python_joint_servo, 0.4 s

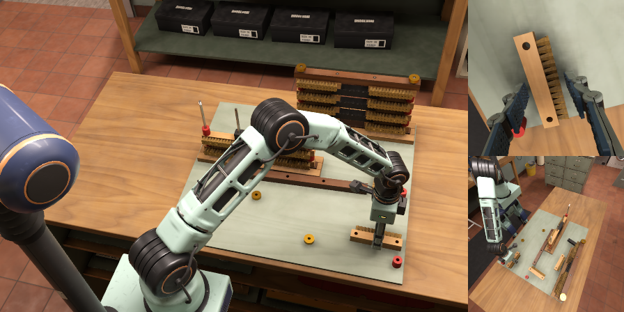R joints 36 55 -19 86 23 43 -152, 402 -421 864, 0 0 -100, 100 -4 0, 56. Torso joints 428. Base. Camera -403 -382 2131, 60 26 -76, 27 -96 -11
arm.servo_j([0.629, 0.968, -0.327, 1.500, 0.398, 0.746, -2.655])
arm.gripper.move(0.056)
torso.move(0.428)
base.move(0.000, 0.000, 0.000)

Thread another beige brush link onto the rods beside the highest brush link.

arm.servo_j([0.628, 0.966, -0.326, 1.502, 0.398, 0.743, -2.655])
arm.gripper.move(0.016)
